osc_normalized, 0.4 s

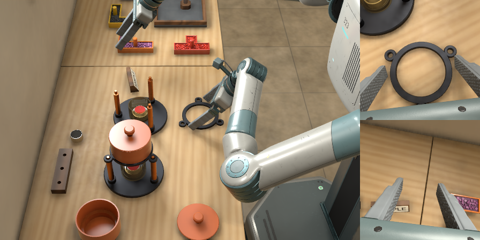R 725 -411 140, 58 -5 -82, -9 -100 0, 64. L 490 -150 22, 49 -28 -83, -50 -87 0, 128. Base. Camera 713 888 1122, -10 -67 -73, -99 14 1

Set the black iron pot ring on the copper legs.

[0.000, 0.000, 0.000, 0.000, 0.000, 0.000, 0.00, -0.001, 0.000, -0.015, 0.000, 0.000, 0.000, -1.00, 0.000, 0.000, 0.000]
